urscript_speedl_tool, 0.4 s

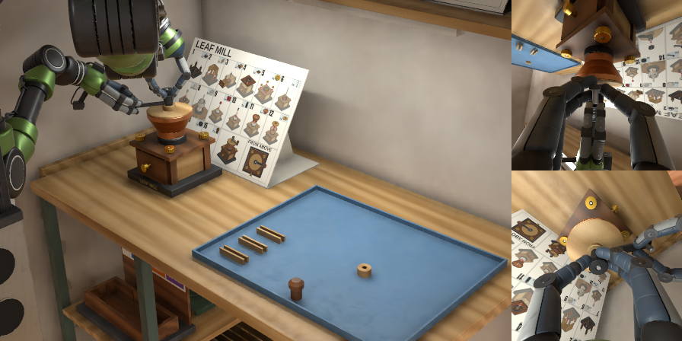R -228 650 1783, -3 100 0, -100 -3 -3, 12, tips 0 -15 143, 12 7 144, -12 20 147. L -308 681 1779, 82 57 2, -3 0 100, 4, tips 0 13 145, 12 -8 146, -12 -9 145. Base. Camera 880, -1 44 90, 100 3 0

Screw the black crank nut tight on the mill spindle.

speedl(in_tool([0.000, 0.000, 0.000, 0.00, 0.00, 0.00]), a=5) # right
rq_move(229) # right
set_thumb([0.000, -0.030, 0.011]) # right
set_index([0.000, -0.003, -0.004]) # right
set_middle([0.000, 0.052, 0.018]) # right
speedl(in_tool([0.000, 0.000, 0.000, 0.00, 0.00, 0.00]), a=5) # left
rq_move(255) # left
set_thumb([0.000, 0.000, 0.000]) # left
set_index([0.000, 0.000, 0.000]) # left
set_middle([0.000, 0.000, 0.000]) # left
set_base([0.000, 0.000, 0.000])
